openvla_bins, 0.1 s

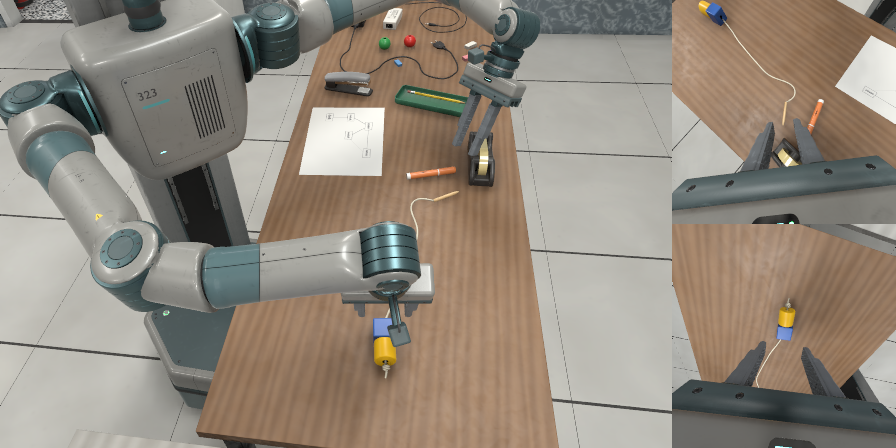R 82 141 878, 7 39 92, -100 1 7, 66. L 291 -176 1174, -26 83 50, -63 -54 56, 36. Base. Camera 878, -6 -69 -73

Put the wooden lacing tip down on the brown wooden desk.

done
